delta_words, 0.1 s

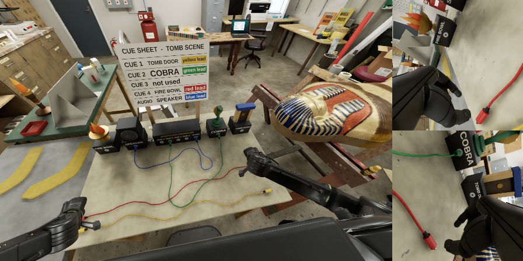R 286 618 331, 48 87 10, -21 1 98, 14, tips 13 21 104, 13 59 105, 6 36 62, -8 34 55, -18 33 50. L -465 617 96, -46 88 -13, 28 1 -96, 15, tips 13 -20 104, 13 -58 105, 5 -37 62, -8 -34 55, -18 -33 49. Base. Camera 682, 0 76 65, 100 0 0

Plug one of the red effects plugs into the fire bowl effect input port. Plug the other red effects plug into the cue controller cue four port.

R right 7 down 7 near 7 cw 3 open 1t500500500i500500500m500500500r500500500l500500500 L left 15 down 9 near 14 ccw 3t500500500i500501500m500500500r500499499l500500499 B500500500
